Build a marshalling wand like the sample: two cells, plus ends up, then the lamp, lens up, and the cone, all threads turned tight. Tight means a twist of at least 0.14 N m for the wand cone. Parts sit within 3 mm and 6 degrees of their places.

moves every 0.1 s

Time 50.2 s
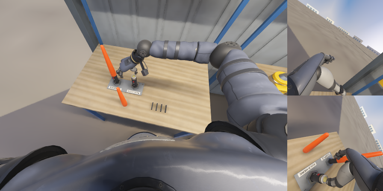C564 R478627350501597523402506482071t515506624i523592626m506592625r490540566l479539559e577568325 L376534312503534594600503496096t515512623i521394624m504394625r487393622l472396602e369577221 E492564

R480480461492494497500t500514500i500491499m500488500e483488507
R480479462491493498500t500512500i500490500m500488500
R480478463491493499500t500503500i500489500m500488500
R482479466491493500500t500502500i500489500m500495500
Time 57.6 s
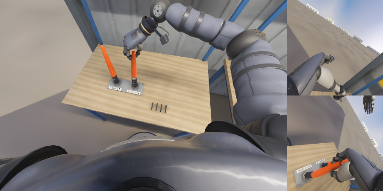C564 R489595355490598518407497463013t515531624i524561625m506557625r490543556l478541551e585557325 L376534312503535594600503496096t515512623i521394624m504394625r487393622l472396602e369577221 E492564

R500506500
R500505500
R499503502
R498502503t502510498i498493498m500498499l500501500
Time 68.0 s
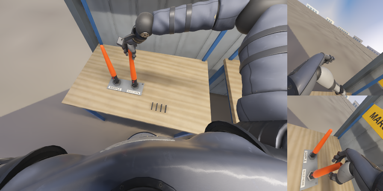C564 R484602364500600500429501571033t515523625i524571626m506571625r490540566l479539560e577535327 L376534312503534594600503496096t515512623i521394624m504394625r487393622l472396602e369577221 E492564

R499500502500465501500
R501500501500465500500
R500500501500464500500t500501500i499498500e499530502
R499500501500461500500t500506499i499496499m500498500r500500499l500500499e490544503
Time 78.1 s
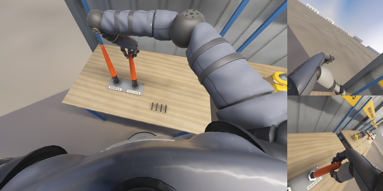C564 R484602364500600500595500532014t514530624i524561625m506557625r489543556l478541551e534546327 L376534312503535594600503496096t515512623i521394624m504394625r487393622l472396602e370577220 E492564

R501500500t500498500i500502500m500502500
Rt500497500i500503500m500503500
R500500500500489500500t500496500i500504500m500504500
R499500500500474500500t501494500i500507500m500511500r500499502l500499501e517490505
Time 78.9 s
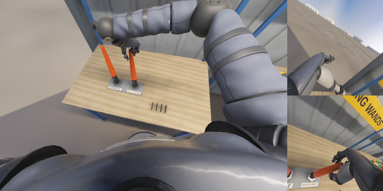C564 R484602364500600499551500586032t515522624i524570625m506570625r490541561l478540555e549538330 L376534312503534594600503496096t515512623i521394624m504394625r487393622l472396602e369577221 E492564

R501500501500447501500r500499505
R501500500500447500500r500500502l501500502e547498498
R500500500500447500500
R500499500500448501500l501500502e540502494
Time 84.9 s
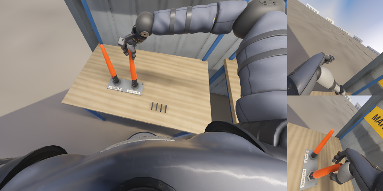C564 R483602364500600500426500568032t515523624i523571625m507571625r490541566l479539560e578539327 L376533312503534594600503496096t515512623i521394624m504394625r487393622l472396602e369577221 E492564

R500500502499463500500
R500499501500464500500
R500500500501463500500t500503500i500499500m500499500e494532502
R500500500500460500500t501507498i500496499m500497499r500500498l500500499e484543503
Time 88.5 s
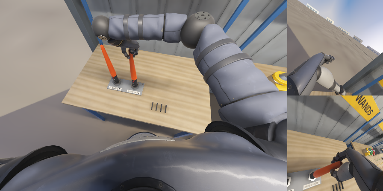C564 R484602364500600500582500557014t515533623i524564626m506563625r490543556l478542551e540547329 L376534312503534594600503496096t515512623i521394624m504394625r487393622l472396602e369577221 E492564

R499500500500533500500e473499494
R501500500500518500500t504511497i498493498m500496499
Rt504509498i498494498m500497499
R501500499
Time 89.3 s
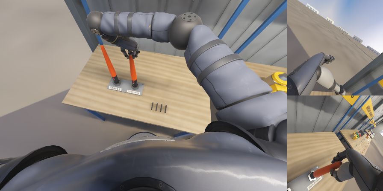C564 R484603364500600501596500529015t516533624i524564625m506563625r490543556l478542551e533547327 L376535312503535594600503496096t515512623i521394624m504394625r487393622l472396602e370578220 E492564

R500500500
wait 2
Rt502509497
R500500500499500500500t501504499i500497499m500499499
Rt500499500i500501500m500501500
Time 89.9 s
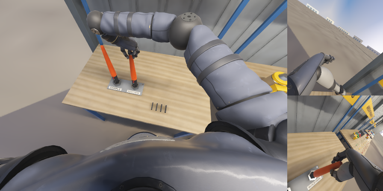C564 R484603364500600500596500529016t515533624i524564625m506563625r490543556l478542551e533547327 L376535312503534594600503496096t515512623i521394624m504394625r487393622l472396602e370578221 E492564

Rt500498500i500502500m500502500
R500500500500498500500t500497500i500503500m500503500
R500500500500487500500t500496500i500504500m500504500
R500500500500474500500t500493500i500505500m500506500r500498502l500499502e517488505
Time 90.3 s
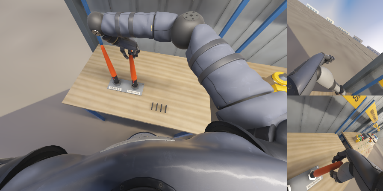C564 R483603364500600499591500542023t515529624i524568626m506567625r490543556l478542551e535547327 L376535312503535594600503496096t515512623i521394624m504394625r487393622l472396602e370578220 E492564

R501499501500461500500r500499504l500499503e529474505
R502499501500452500500m500504501r500497505l501498506
R502500499500448500500t500498501m500501501r500499506l500500504
R501500500500447500500t500499500l500500502
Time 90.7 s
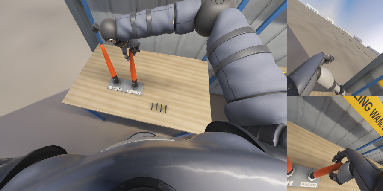C564 R484602364501600500541500591032t515523624i524571626m506571626r490540562l478540556e549538330 L376534312503534594600503496096t515512623i521394624m504394625r487393622l472396602e369577221 E492564

R501500500500447500500t500499500r500501504l500500502
R500500500500447501500r500500502
R500499500500447501500r500500502e547499495
R501499500500448500500l501500502
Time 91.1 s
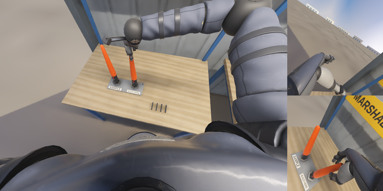C564 R484602364501600500463500593033t515523624i524571626m506571626r490540565l478540558e569537329 L376533312503535594600503496096t515512623i521394624m504394625r487393622l472396602e369577221 E492564

R501499501500454501500r500500501
R500500502500459501500
R500500502500462501500l500499501
R500500501499464501500
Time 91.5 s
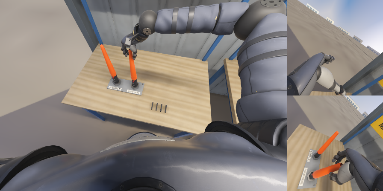C564 R484602364500600500416500554033t515523624i524571626m506571626r490540566l479539560e579540327 L376533312503534594600503496096t515512623i521394624m504394625r487393622l472396602e369577221 E492564

R500500501500465500500
R500500501500464500500i500499500m500499500e496525502
R500500501500460500500t500505499i500497499m500497499r500500499l500500499e487541503
R500500500500458500500t501500500i500499500m500499500r500500501l501500500e478544503
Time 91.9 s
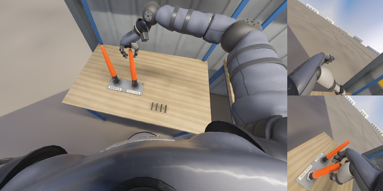C564 R484602364500600500400500501029t515525624i524569625m506569625r490540566l478539559e578552328 L376534312503534594600503496096t515512623i521394624m504394625r487393622l472396602e369578221 E492564

R501502500500460500500t500505499i500497499m500497499r500500499l501500499e471532503
R500501500500465500500t500498500i500500501m500499500r500500501
R499499499500476500500t500503500i500496500m500495500l500501500
R500499499501490500500t500502501l500500501
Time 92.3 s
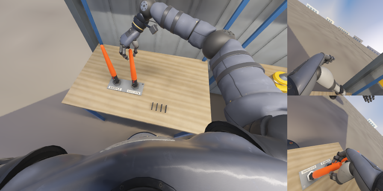C564 R484602364500600500409500459025t515526624i524567625m506566625r490540566l479539559e567560329 L376534312503535594600503496096t515512623i521394624m504394625r487393622l472396602e369577221 E492564

R501500500501498500500i500494500m500495500
Rt500503500i500495500m500495500
Rt500505500i500495500m500495500
Ri500494500m500495500
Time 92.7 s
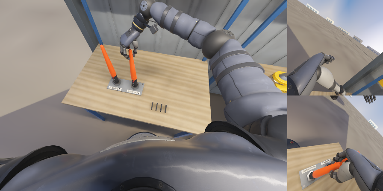C564 R484602364500600500409500459017t515529625i524562626m506560625r490540567l479539560e566560329 L376534312503535594600503496096t515512623i521394624m504394625r487393622l472396602e369577221 E492564

Rt500499500i500499500m500495500
Rt500504499i499498499m500499499r500500499l500500499
Rt501511497i499496498m500497498r500500497l500500498
Rt501514496i499495498l501500497
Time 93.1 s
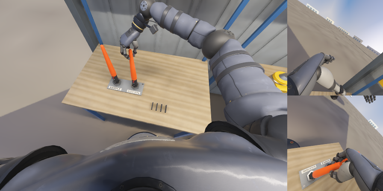C564 R484602364500600500409500459016t515529624i524561625m506559625r490540565l479539559e566560329 L376534312503534594600503496096t515512623i521394624m504394625r487393622l472396602e369577221 E492564

Rt501511497r500500497
R501499500i499494498m500496498r500500497l501501497
Rr500500497
Rr500500497l500500498
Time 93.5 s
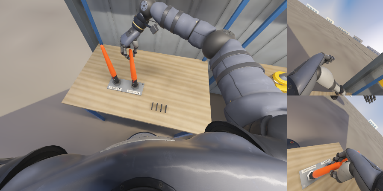C564 R484602364500600500409500459015t515530624i524561625m507559625r490540561l479540555e566560329 L376534312503535594600503496096t515512623i521394624m504394625r487393622l472396602e369577221 E492564

Rr500500497l500500498
hold
R500500500500504500500t501514497i499492498m499494498r500501497l500501498
R500500500500516500500t502520494i498489497m499491496l500501498
R501500500500528500500
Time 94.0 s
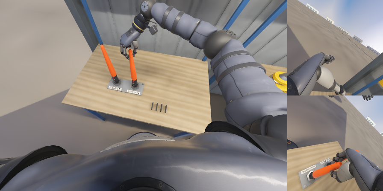C564 R484602364500600500405500468014t514531624i524561626m506559625r490541558l479540553e569560329 L376534312503535594600503496096t515512623i521394624m504394625r487393622l472396602e369577221 E492564

R502500500500537500500t504520493i497488496m500491496r499501499l500501499e531492495
R502500500500542500500l500501499
R501500500500543500500t505522493m500490496r500501499
R500500499500542500500r500501499e513491497
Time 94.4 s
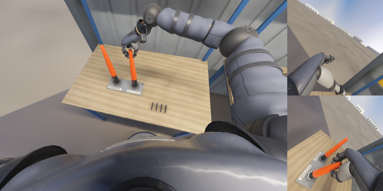C564 R484602365501600501404500527014t514531624i524561626m506558625r490542557l478541551e580555327 L376534312503534594600503496096t515512623i521394624m504394625r487393622l472396602e369577221 E492564

R500500499499542501500t504524491i498487495m499489495
R500500500499543501500t504523492m499490495r500501499
R501500500500544500500t504526490i497486495m499488494
R500500500500547499500t506528489i497485495m499487494
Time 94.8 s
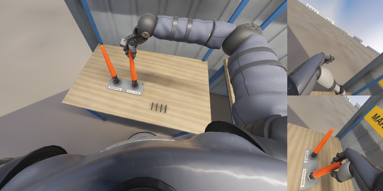C564 R485603364500600500438500578013t514531624i524561625m506558625r490543556l478542551e579554327 L376534312503535594600503496096t515512623i521394624m504394625r487393622l472396602e369578221 E492564

R500500500500551499500
R500500499500553500500i497484494e460501507
R500500499500554500500
R500500499499554499500e451503503
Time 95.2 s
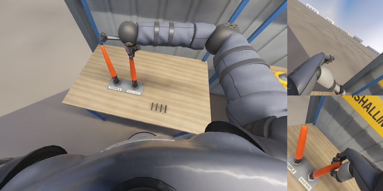C564 R485603364499600501510500600012t515531624i524561626m505556625r490543556l478542551e564556330 L376534312503535594600503496096t515512623i521394624m504394625r487393622l472396602e370578221 E492564

R500500499499553499500e450490501
R500500499499547499500e454476500
R500500499499538499500m501490495e464475498
R500500499499532499500e470481496 Le499500500
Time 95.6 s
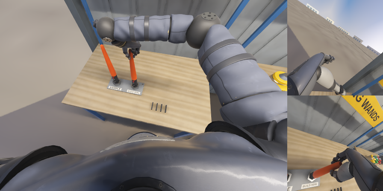C564 R485602364500600500571500571012t515531624i524561626m505556625r490543556l478542551e546548330 L376534312503535594600503496096t515512623i521394624m504394625r487393622l472396602e369577221 E492564

R500500499500529500500t504526490e474484495
R500500499500528500500t502520493i498487495m500494497
R500500500500527500500e478503495
R500500500499519500500
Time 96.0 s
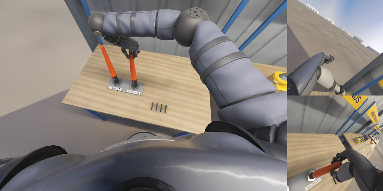C564 R485603363500600500594500535013t515531624i525561626m506557625r490543556l478542551e535545328 L376534312503535594600503496096t515512623i521394624m504394625r487393622l472396602e369577221 E492564

Rt503520493
R501500500500501500500
hold
R501500500500501500500
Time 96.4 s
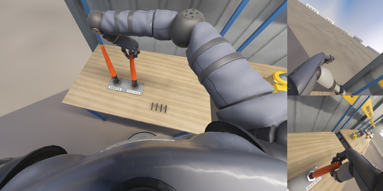C564 R485603363500600500596500529013t514531624i525561626m506557625r490543556l478542551e534546327 L376534312503535594600503496096t515512623i521394624m504394625r487393622l472396602e369577221 E492564

R500500500500510500500e494498497
R499500500500522500500e482494494
R499500500500528500500e477492492
R500500500500529500500e477493491
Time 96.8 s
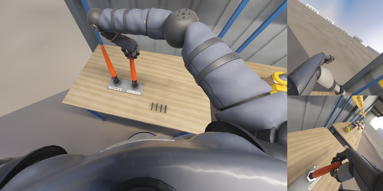C564 R485603363501600500600499502013t514531624i525561626m506557625r490543556l478542551e528544325 L376534312503535594600503496096t515512623i521394624m504394625r487393622l472396602e369578220 E492564

R500499500501520501500t504521493i497486495m500492497
R500499501501508501500
Rt504520493i497487495m500493496
hold
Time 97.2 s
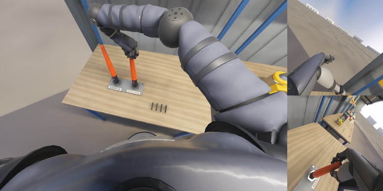C564 R485602364500600500599500484013t514531624i525561626m506557625r490543556l478542551e524543324 L376534312503535594600503496096t515512623i521394624m504394625r487393622l472396602e369577221 E492564

hold
hold
R500499499
Re498495500
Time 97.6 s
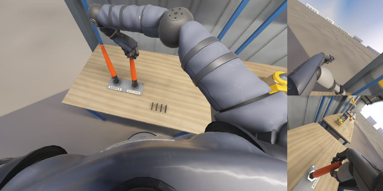C564 R485603363500600500599500484013t515531624i525561625m506557625r490543556l478542551e524543324 L376534312503535594600503496096t515512623i521394624m504394625r487393622l472396602e369577221 E492564

hold
R500499500500500500500
R500499499
hold
Rt503512496i498492497m500496498
Rt500502500i500499500m500499500
Rt500499500i500501500m500501500
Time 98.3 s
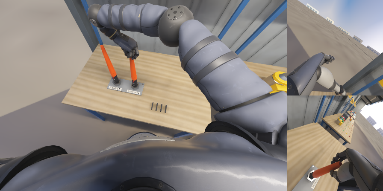C564 R485603363500600500599500484015t514530624i525562626m506558625r490543556l478542551e524542323 L376534312503535594600503496096t515512623i521394624m504394625r487393622l472396602e369577221 E492564

Rt500498500i500502500m500503500
R500499500499495500500t500497500i500504500m500504500
R500500500499483500500t500495500i500506500m500509500r500499501l500499501e512503505
R500500500500470500500t501493500i499508500m500510500r500497503l501498503e523504509
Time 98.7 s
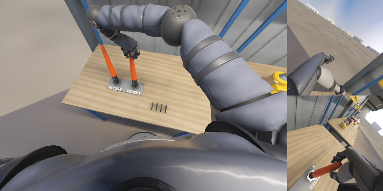C564 R485602363500600499600500501025t514526625i525567626m506564625r490542556l478541551e526542324 L376534312503535594600503496096t515512623i521394624m504394625r487393622l472396602e369577221 E492564

R501500500500458500500t501496500i499505500r500498506l501498505e532501511
R501499500501451500500r500499504l500499503
R501500500500449501500r500500503l500500502e537482508
R500500500500448500500r500500502l500500502
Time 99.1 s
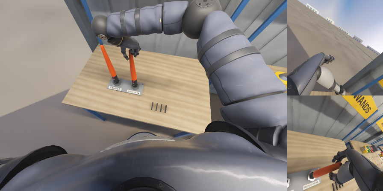C564 R485603364500600500574500568032t515523624i524571626m506570625r490540561l478539555e540539329 L376534312503534594600503496096t515512623i521394624m504394625r487393622l472396602e369578221 E492564

R500500499500448500500
R500500499500448500500r500500502
R501500500500448500500r500500502l500500502
R501500500499448500500r500500502
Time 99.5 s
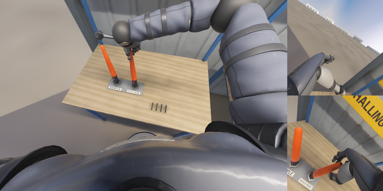C564 R485603363501600500504500600032t515523624i524571626m506570625r490540564l478539558e560535330 L376534312503534594600503496096t515512623i521394624m504394625r487393622l472396602e369578221 E492564

R501500500499448500500r500500502e544502496
R500500499500450501500r500500502l501500501
R500500500500454501500e531502494
R500501500499457501500t500503500i500498500m501498501
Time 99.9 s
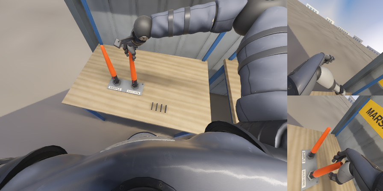C564 R484603363501600501443500582032t515523624i524571626m506570625r490540566l479539559e576536328 L376534312503535594600503496096t515512623i521394624m504394625r487393622l472396602e369578221 E492564

R500500501499461501500t500505499i499497499m501499500
R500500501500464501500t500502500i500498500
R500500502500465500500i500499500m500499500
R500500501500466500500
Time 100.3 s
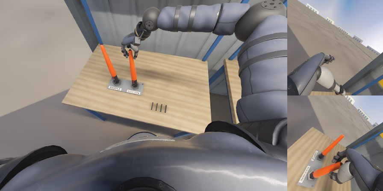C564 R485602364500600500406500533028t515525624i524568626m507569625r490540566l479539559e580541327 L376534312503534594600503496096t515512623i521394624m504394625r487393622l472396602e369577221 E492564

R500500500500468500500t500502500i500497500m500498500
R500501500500478500500t500505500i500494500m500495500
Rm500495500
Rt500504500i500494500m500495500
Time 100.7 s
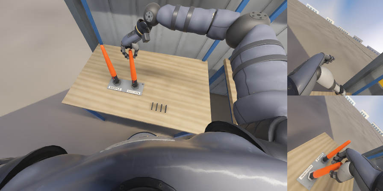C564 R485603363500600500400500508019t515529624i524563626m506564625r490540566l479539559e579547327 L376534312503535594600503496096t515512623i521394624m504394625r487393622l472396602e369577220 E492564

Rt500504500i500494500m500495500
Rt500499500i500494500m500495500
Rt500504499i499498499m500498499
Rt501511497i499497498m500497498r500500498l500500498
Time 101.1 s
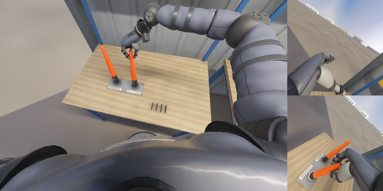C564 R484602364500600500400500508017t515528625i524560626m507561626r490540566l479539559e579547328 L376534312503535594600503496096t515512623i521394624m504394625r487393622l472396602e369577221 E492564

Rt502517495i499496498m499496497r500500497
Ri499494497m499495497l501500497
R500499500500501500500t501516495i498491497m499492497r500500497
R500499500500511500500t502523491i497487495m500488495r500500497l501500498
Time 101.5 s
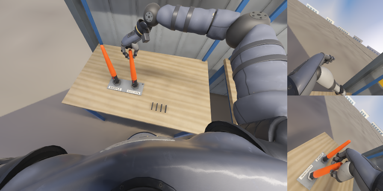C564 R484603364500600500401500511014t515532624i524560625m506562625r491540562l479539556e579547328 L376534312503535594600503496096t515512623i521394624m504394625r487393622l472396602e369577221 E492564

R500499500500524500500t503527489i497486495m500486494l500500498e507478497
R500499500500532500500r500500497l500500498
R500499500500534500500l500500498e500477498
R500500499500535500500i498486495r500500497l500501498
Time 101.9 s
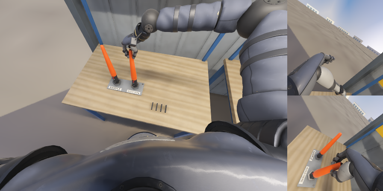C564 R485603364500600500416500554013t514532624i523560625m507562625r491540559l479539554e580538327 L376534312503534594600503496096t515512623i521394624m504394625r487393622l472396602e369577221 E492564

R500500500500537500500l500501498
R500499501500540500500
R500499501500543500500r499501499l500501499
R499500501500548500500
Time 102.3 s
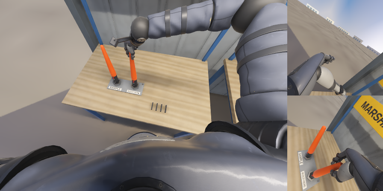C564 R485603364500600500462500593013t514532624i524559625m507562625r490540557l479541552e573535328 L376534312503535594600503496096t515512623i521394624m504394625r487393622l472396602e369578220 E492564

R499500501500552500500e460498505
R500499500500547500500t505527489r500501499l500501499
R500499500500538500500
R500500500500532500500
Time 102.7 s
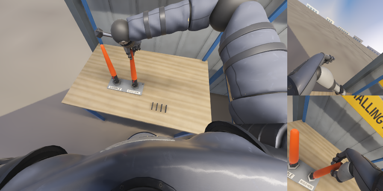C564 R485602364500600500525500597013t512532624i524559625m507562625r490541556l478542551e559534329 L376533312503535594600503496096t515512623i521394624m504394625r487393622l472396602e369577221 E492564

R501500500500529500500t507527489r500502499e472502500
R501499499499528500500
R501500499499526499500t510527490i497489496m498484493
R500500499500517499500
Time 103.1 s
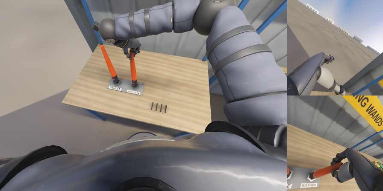C564 R485603364500600500560500580012t509532623i524557625m506563625r490543556l478542551e548537329 L376534312503535594600503496096t515512623i521394624m504394625r487393622l472396602e369577221 E492564

Rt513527489
hold
hold
Rt515527489i497489495
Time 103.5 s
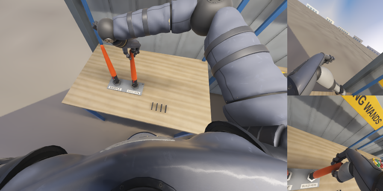C564 R485603364500600501562499579012t509533623i524558625m506562625r490543556l478542551e546537329 L376534312503535594600503496096t515512623i521394624m504394625r487393622l472396602e369577221 E492564

R501499500500502500500
R501499500500507500500
R500500500499512500500t516528488i498488495m500484492
R500500500500510500500
